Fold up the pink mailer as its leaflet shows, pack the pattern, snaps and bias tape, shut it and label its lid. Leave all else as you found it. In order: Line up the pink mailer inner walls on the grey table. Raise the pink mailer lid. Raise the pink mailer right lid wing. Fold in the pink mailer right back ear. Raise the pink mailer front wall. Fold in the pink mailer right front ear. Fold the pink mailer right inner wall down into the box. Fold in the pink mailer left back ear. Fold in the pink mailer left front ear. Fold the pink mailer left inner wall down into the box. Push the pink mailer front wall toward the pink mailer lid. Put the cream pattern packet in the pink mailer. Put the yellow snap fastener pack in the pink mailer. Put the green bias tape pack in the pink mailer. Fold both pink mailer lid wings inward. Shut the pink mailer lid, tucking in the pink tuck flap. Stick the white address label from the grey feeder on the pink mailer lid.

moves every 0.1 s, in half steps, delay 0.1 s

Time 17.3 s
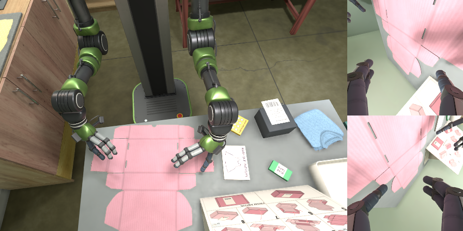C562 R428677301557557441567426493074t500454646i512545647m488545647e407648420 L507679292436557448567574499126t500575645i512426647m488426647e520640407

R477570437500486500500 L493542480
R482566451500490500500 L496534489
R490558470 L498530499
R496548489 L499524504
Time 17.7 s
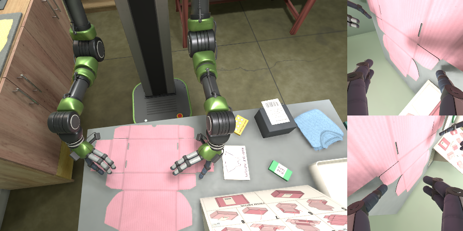C562 R425689291561557446567426498074t500454646i512545647m488545647e405646409 L506685288436557449567574499126t500575645i512426647m488426647e520638403

R503530510 L495516514
R507514523 L489508524
R510504530 L489506534497506498500
R511502531500498500500t500498500 L493506542496514495500
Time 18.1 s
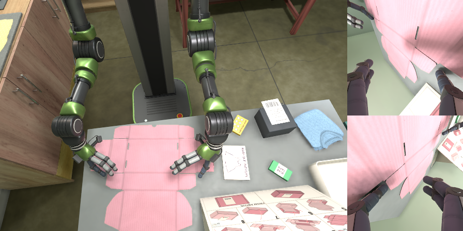C562 R425693292561557446567426498073t500455646i512545647m488545647e405646408 L505688290436557449567574498126t500574646i512426647m488426647e520639404

R513500533 L500506553493524492500
R513500535500496500500t500497500 L505508562493530490500t500502499
R514500538500496500500 L508508572493532490500
R512500544500494500500t500496500 L511508578493532490500t500503499
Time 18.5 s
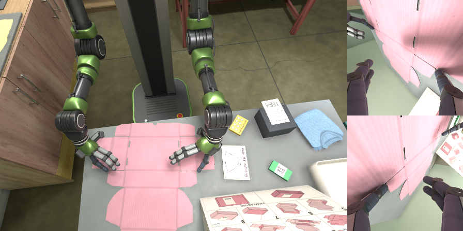C562 R427693297562557446567426499073t500455646i512545647m488545647e406647413 L505689298433559454570570487126t500573646i512426647m488426647e520642410

R510500546501494498500 L508508582493530490500
R508502549501494498500 L507508583493528490500t500504498
R508502549501494498500t500496500 L507508583494526491500
R507502550500494500500 L505508582496524492500
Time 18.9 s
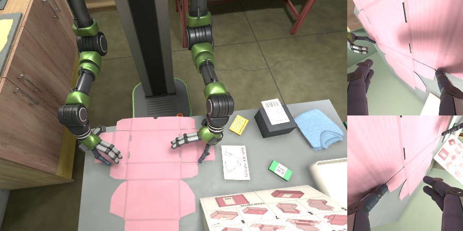C562 R428693303564557448567426501073t500455646i512545647m488545647e406648418 L506690310430561463571564472126t500574646i512426647m488426647e520645420

R506502552500492500500 L505508582496522492500t500503499
R503502552t500495500 L502508582496520492500t500503499
R502502550501494498500t500495499 L504508581498518493500
R502502550501494498500 L502506577498516493500
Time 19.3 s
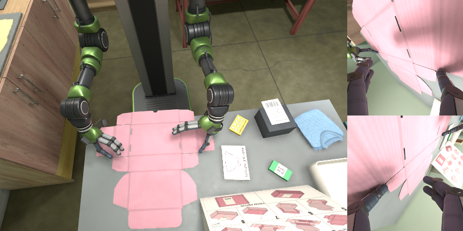C562 R429693311565557450567426504074t500455646i512545647m488545647e406649425 L507690323430564469571559461126t500576645i512426647m488426647e519648430

R502502544t500495499 L502506567499512494500
R501502538501494498500t500495500 L501506558501510496500
R502502534t500495500 L500506553500508497500t500501500
R501502531503496500500 L501504548501508498500
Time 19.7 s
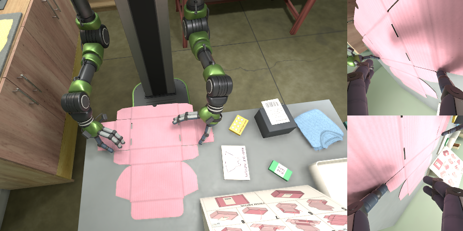C562 R429693318567557452567426506074t500454645i512545647m488545647e406649431 L507691333430566473570556455126t500577645i512426647m488426647e517649440

R500502523t500495500 L499504537501506498500
R501502516 Lt500499500
hold
hold
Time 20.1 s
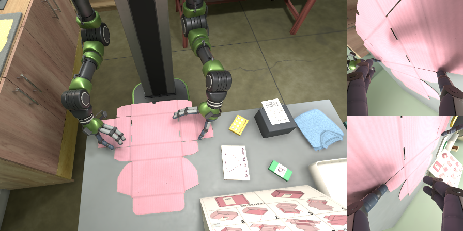C562 R430693321568557453567426507075t500454645i512545647m488545647e406649434 L507691338430567474569554452126t500577645i512426647m488426647e516649445

Lt500499500
Rt500495501
R495494494502500491500 L501500506500508500500t500498501
R484478475505500481500 L505496506498522496500
R478470456507498468500t500495500 L508492509494534491500
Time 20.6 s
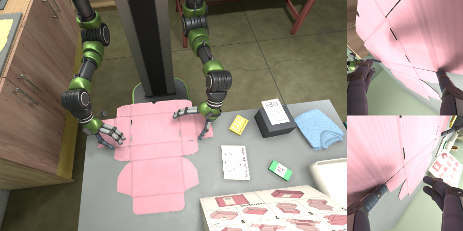C562 R429693321569556454566425506075t500453646i512545647m488545647e406649434 L507691338430567476569554451126t500576645i512426647m488426647e516649445

R481470440508498460500t500497500 L511486508493542487500
R487480435507496458500t500503500 L510484510492544484500
R493488434506496459500 L509484514492544484500t500501500
R498496433504494458500t500504500 L499484527493542487500
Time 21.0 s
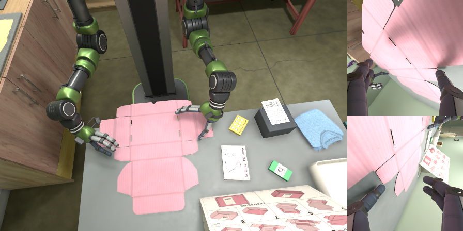C562 R427689311580542457548413504078t500450646i512545647m488545647e405649423 L509690340431572489559547435126t500574646i512426647m488426647e517649442

R501500433504494458500 L484488548493536490500
R502502431504496458500 L463492572494526491500
R502502431505496461500 L441496593496514495500
R501500443504496468500 L427496608
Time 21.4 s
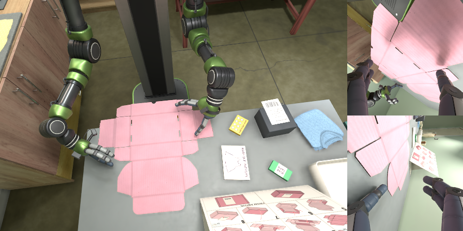C562 R427689300589523460526404502075t500453646i512545647m488545647e401645408 L506688348435576499549541423126t500576646i512426647m488426647e516649444

R500498464503498480500 L421498616
L422498619
L421500621
L423502617
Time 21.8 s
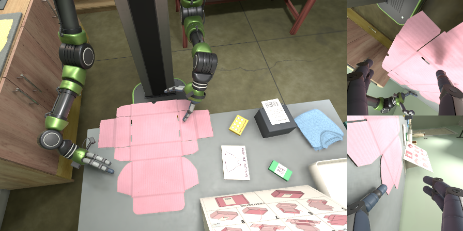C562 R427688294592513462515401501075t500453646i512545647m488545647e398641397 L493688366436576499548540422126t500576646i512426647m488426647e514648463

L426508610
L440518588
L461530558
L480540530
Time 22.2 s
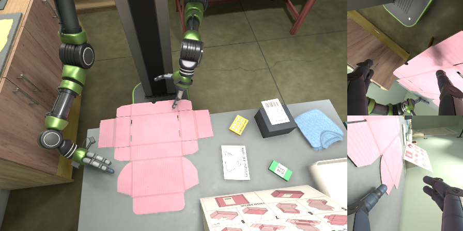C562 R427688294591513462515401501075t500453646i512545647m488545647e398641397 L482690382436576499548540422126t500576646i512426647m488426647e519643481

L492546514
R516500499 L498540506
R542498497
R569498495 Lt500499500
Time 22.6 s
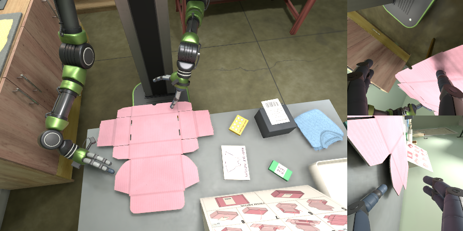C562 R428688294591514462515401501075t500453646i512545647m488545647e398641397 L480696385435576499548540422126t500576646i512426647m488426647e522641484

R586498493
R592500495
R593500493
R576498495 L500488500
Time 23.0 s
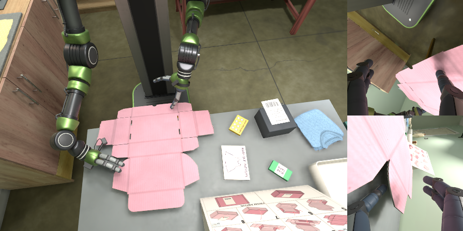C562 R442688292591514462515401501075t500453646i512545647m488545647e402642397 L480697385435576499548540422126t500575646i512426647m488426647e522641484

R548498496 L500464497
L493446482
L484442458
Rt500501499 L475452431
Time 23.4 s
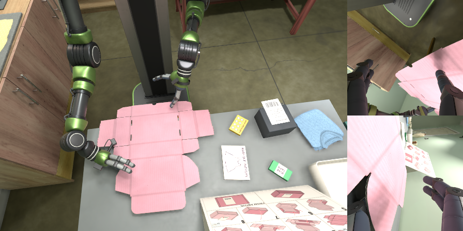C562 R450688291591514462515401501075t500453646i512545647m488545647e405642396 L480692383435576499548540422126t500574646i512426647m488426647e522642483

L465466408
L460480397
L459490396
L469506416
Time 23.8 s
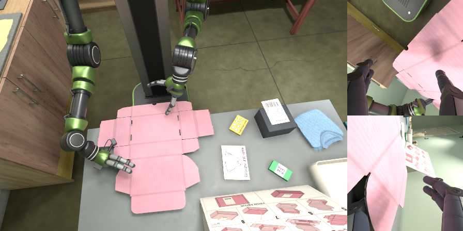C562 R450689291591514462515401501075t500454645i512545647m488545647e405641396 L475687369435576500548540422126t500574646i512426647m488426647e520646469

L480524447
L491538478500500500500
L498542496502500501500
R502496504494492501500 L501542506506500505500
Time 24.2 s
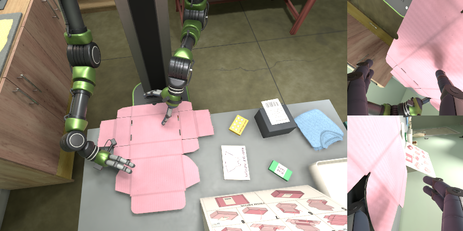C562 R450689291591514462515401501075t500454645i512545647m488545647e405642397 L471690360435576500548541422126t500574646i512426647m488426647e518649458

R501494506489480502500t500500501 L502536507511498506500
R500488510484468505500 L503532510514498505500t500501500
R499478512480462507500
R499466517478460509500t500503500
